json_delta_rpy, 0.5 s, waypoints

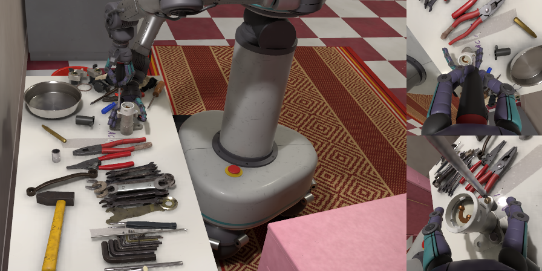R 335 7 47, 18 85 -50, 79 -42 -44, 83, tips 0 -49 96, 8 48 97, -8 48 97. L 358 -3 156, 1 2 -100, 90 -43 0, 7, tips 0 10 95, 8 -5 95, -8 -12 96. Camera 475 1153 838, -24 -78 -58, -97 21 11

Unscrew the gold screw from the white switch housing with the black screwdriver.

{"right": {"thumb": {"thumb_x": 0.0, "thumb_y": 0.5, "thumb_z": 0.0}, "index": {"index_x": 0.0, "index_y": -0.1, "index_z": 0.1}, "middle": {"middle_x": 0.0, "middle_y": -0.1, "middle_z": 0.1}}, "left": {"position": {"x": -0.3, "y": 0.6, "z": -3.9}, "rotation": {"roll": -0.2, "pitch": 0.2, "yaw": 16.3}, "grip": 0.00, "thumb": {"thumb_x": 0.0, "thumb_y": -20.0, "thumb_z": -11.0}, "index": {"index_x": 0.0, "index_y": 10.0, "index_z": -5.0}, "middle": {"middle_x": 0.0, "middle_y": 22.2, "middle_z": -12.1}}}
